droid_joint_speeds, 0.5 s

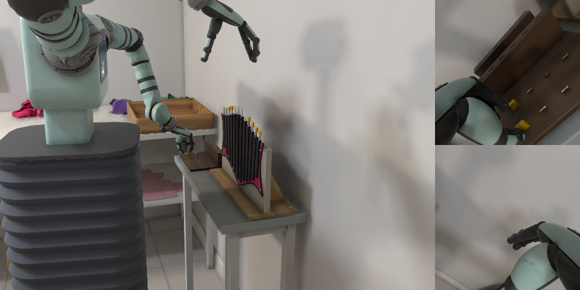R joints 132 113 -107 133 -114 85 -159, 359 -334 483, 0 0 -100, 100 0 0, 81, tips 13 -10 103, 18 89 104, 3 90 105. L joints 44 82 -110 99 -22 -40 156, 326 481 25, 9 2 -100, -98 -20 -9, 11, tips 12 -23 105, 13 -55 105, 5 -37 62. Torso joints 363. Base. Camera 201 -1249 581, 14 95 -29, 99 -15 0

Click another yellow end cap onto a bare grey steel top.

[0.00, 0.00, 0.00, 0.00, 0.00, 0.00, 0.00, 0.00, 0.000, 0.000, 0.000, 0.000, 0.000, 0.000, 0.000, 0.000, 0.000, -0.12, -0.04, 0.13, -0.06, -0.01, 0.02, -0.04, 0.91, 0.002, -0.009, 0.000, 0.000, 0.004, 0.000, 0.000, 0.000, 0.000, -0.001, 0.000, 0.000, 0.000]
